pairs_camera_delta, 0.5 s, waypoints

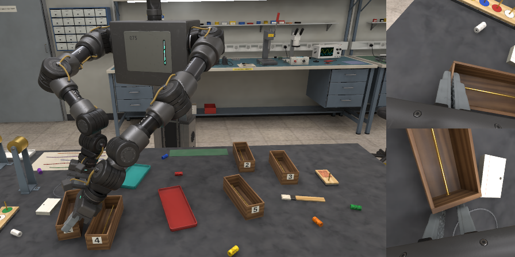R -418 240 1062, -31 94 14, -91 -25 -33, 21. L -375 292 868, -64 76 14, -23 -36 90, 3. Base. Camera 635, -2 -93 -37

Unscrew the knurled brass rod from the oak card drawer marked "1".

R: position x=-7 y=+0 z=-3 rotation rx=+10.2 ry=+16.3 rz=-40.6 | L: position x=-1 y=+0 z=+0 rotation rx=+0.0 ry=+0.1 rz=+0.0 grip=-3 | base forward=+0 left=+0 turn_left=+0.0
